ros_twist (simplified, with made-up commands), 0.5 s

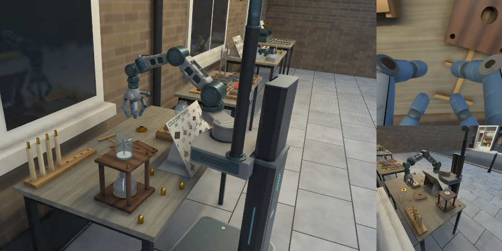R 660 -31 182, -1 0 -100, 63 77 0, 50, tips 0 -35 158, 34 0 157, 0 34 157, -34 0 157. Base. Camera -450 1276 835, 45 -80 -39, -86 -51 6

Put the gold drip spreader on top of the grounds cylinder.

twist: {linear: {x: 0.093, y: -0.182, z: -0.113}, angular: {x: 0.01, y: 0.01, z: -0.27}}
gripper: {position: 0.050}
thumb: {thumb_x: 0.000, thumb_y: 0.000, thumb_z: 0.000}
index: {index_x: 0.000, index_y: 0.000, index_z: 0.000}
middle: {middle_x: 0.000, middle_y: 0.000, middle_z: 0.000}
ring: {ring_x: 0.000, ring_y: 0.000, ring_z: 0.000}
cmd_vel: {linear: {x: 0.000, y: 0.000}, angular: {z: 0.000}}
